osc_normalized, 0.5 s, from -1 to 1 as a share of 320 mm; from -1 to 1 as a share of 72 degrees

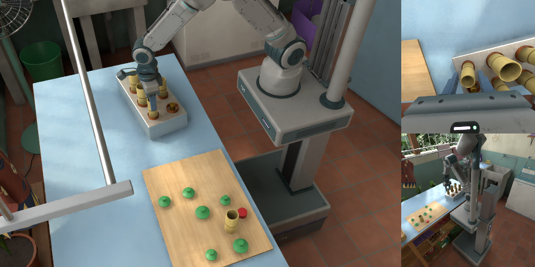R 531 -74 945, -1 1 -100, 0 -100 -1, 46. Base. Camera 712 947 1896, -23 -63 -74, -94 34 0

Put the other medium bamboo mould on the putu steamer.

[-0.020, 0.099, 0.202, 0.000, 0.000, 0.000, -0.02, 0.000, 0.000, 0.000]
